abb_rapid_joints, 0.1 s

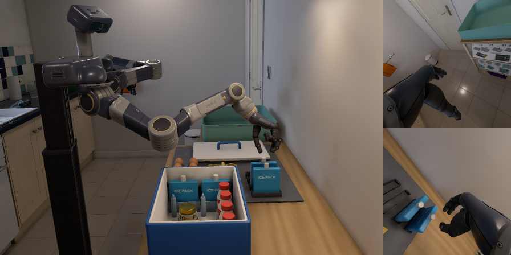R joints 37 74 -61 64 37 -77 17, 674 -333 196, -2 -25 -97, 100 -7 -1, 29, tips 15 25 125, 24 68 125, 6 69 126, -10 40 66, -22 39 60. L joints 42 98 80 99 -62 -102 -91, 162 629 273, 0 0 -100, -71 -71 0, 96, tips 15 12 123, 21 -106 124, 4 -106 125, -13 -107 122, -28 -104 102. Torso joints 640. Base. Camera 236 -1447 612, 14 95 -27, 99 -16 -4
T_ROB_R: MoveAbsJ [37.1,73.7,-61.5,64.1,36.6,-76.6,17.0], vmax, fine, tool0;
T_ROB_R: g_MoveTo 28.5;
T_ROB_R: Set_thumb [15.3,25.1,124.6];
T_ROB_R: Set_index [23.6,68.4,125.3];
T_ROB_R: Set_middle [6.5,68.8,125.6];
T_ROB_R: Set_ring [-9.8,40.5,66.0];
T_ROB_R: Set_little [-21.6,39.2,59.6];
T_ROB_L: MoveAbsJ [41.7,98.1,79.9,99.3,-62.2,-101.5,-90.6], vmax, fine, tool0;
T_ROB_L: g_MoveTo 96.0;
T_ROB_L: Set_thumb [15.1,12.0,123.1];
T_ROB_L: Set_index [21.1,-105.7,124.2];
T_ROB_L: Set_middle [4.0,-106.2,125.3];
T_ROB_L: Set_ring [-12.5,-106.9,121.6];
T_ROB_L: Set_little [-28.1,-104.4,102.2];
Set_torso [639.9];
Set_base [0.0,0.0,0.0];

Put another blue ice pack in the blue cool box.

T_ROB_R: MoveAbsJ [38.2,70.3,-62.9,64.8,36.6,-71.2,11.3], vmax, fine, tool0;
T_ROB_R: g_MoveTo 28.7;
T_ROB_R: Set_thumb [15.4,24.8,124.6];
T_ROB_R: Set_index [23.6,68.5,125.3];
T_ROB_R: Set_middle [6.4,68.9,125.7];
T_ROB_R: Set_ring [-9.9,40.7,65.8];
T_ROB_R: Set_little [-21.4,39.2,59.7];
Set_base [0.1,0.2,0.0];
